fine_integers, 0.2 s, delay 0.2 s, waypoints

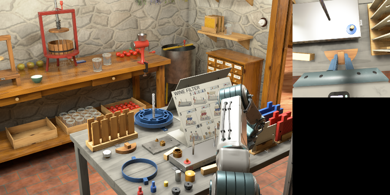R -158 -658 36, 18 -29 -94, -85 -53 0, 20. Base. Camera 292 708 882, -2 -93 -37, -100 3 -2
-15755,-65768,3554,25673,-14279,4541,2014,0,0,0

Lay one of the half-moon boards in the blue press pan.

-11279,-65145,11720,27986,-10234,4950,0,-19,1,-1
